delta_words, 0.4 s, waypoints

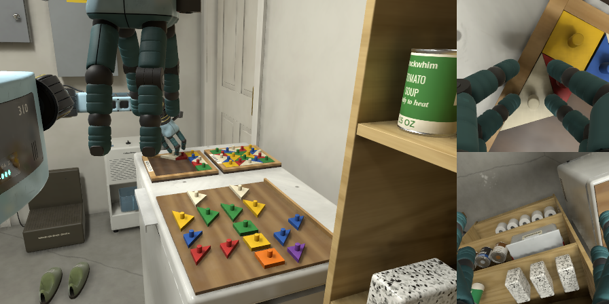R -77 74 307, 0 100 0, -3 0 100, 112, tips 19 -66 131, 19 66 131, -19 66 131, -19 -66 131. L -195 430 1282, 28 91 32, 75 0 -66, 23, tips 19 20 131, 19 -19 131, -19 -20 131, -19 20 131. Base. Camera 473, 1 32 95, 100 -2 0

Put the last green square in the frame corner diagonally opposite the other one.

R right 0 tipaway 0 L right 3 up 28 near 7 open 1t500500501i500500500m500501500r500500500 B500500500
